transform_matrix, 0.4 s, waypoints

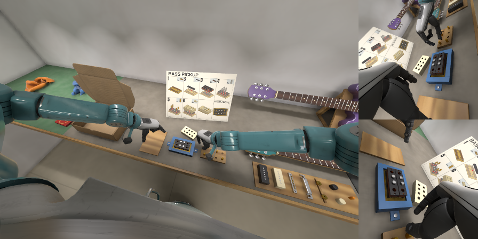R 437 -10 881, 1 0 -100, 70 71 0, 12, tips 15 28 124, 15 66 125, 7 43 74. L 393 233 934, 1 0 -100, -71 70 0, 68, tips 15 10 124, 15 -103 125, 6 -43 74. Base. Head 16 50. Camera 113 21 1455, 61 18 -77, 27 -96 0
right matrix: -0.711 0.704 0.005 0.437 0.704 0.711 0.002 -0.010 -0.002 0.005 -1.000 0.881; gripper: 0.012; thumb: 0.015 0.028 0.124; index: 0.015 0.066 0.125; middle: 0.007 0.043 0.074
left matrix: -0.700 -0.714 0.005 0.393 -0.714 0.700 0.002 0.233 -0.005 -0.003 -1.000 0.934; gripper: 0.068; thumb: 0.015 0.010 0.124; index: 0.015 -0.103 0.125; middle: 0.006 -0.043 0.074
base: 0.000 0.000 0.000
head: 0.278 0.877

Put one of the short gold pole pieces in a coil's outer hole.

right matrix: -0.712 0.702 -0.002 0.443 0.702 0.712 0.003 -0.035 0.004 0.001 -1.000 0.868; gripper: 0.011; index: 0.015 0.065 0.125; middle: 0.007 0.043 0.073
left matrix: -0.707 -0.707 0.005 0.393 -0.707 0.707 0.002 0.233 -0.005 -0.002 -1.000 0.934; thumb: 0.015 0.009 0.123; middle: 0.006 -0.043 0.075
head: 0.276 0.877
